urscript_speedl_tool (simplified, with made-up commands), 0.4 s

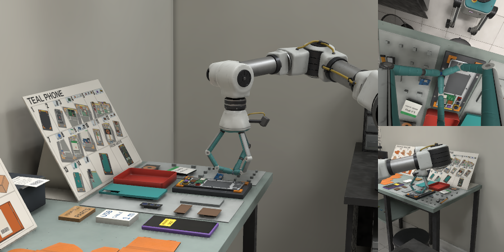R 126 463 1576, 0 100 0, -55 0 -84, 6, tips 0 -9 166, 9 5 167, -9 5 168. Base. Camera 476, 0 19 98, 100 0 0

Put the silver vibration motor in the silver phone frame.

speedl(in_tool([0.074, 0.129, 0.007, 0.00, 0.00, 0.00]), a=5)
rq_move(255)
set_thumb([0.000, 0.000, 0.000])
set_index([0.000, 0.000, 0.000])
set_middle([0.000, 0.000, 0.000])
set_base([0.000, 0.000, 0.000])
